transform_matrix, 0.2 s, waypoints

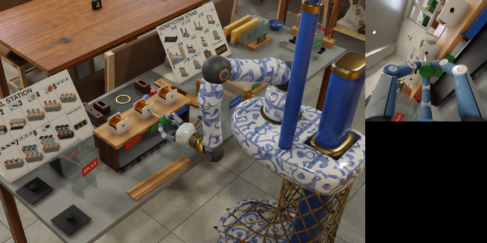R 373 321 185, 100 -2 1, 1 1 -100, 27, tips 0 -20 146, 19 11 146, -20 11 146. Base. Camera -670 1358 1342, 53 -58 -62, -73 -68 1
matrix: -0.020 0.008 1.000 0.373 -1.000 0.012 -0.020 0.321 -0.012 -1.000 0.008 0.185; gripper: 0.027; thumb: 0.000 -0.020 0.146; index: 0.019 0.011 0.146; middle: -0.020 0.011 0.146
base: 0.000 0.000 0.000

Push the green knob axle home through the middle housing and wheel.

matrix: -0.037 0.012 0.999 0.378 -0.999 0.022 -0.037 0.318 -0.023 -1.000 0.011 0.185; gripper: 0.012; thumb: 0.000 -0.002 0.137; index: -0.003 -0.002 0.133; middle: 0.004 -0.003 0.133
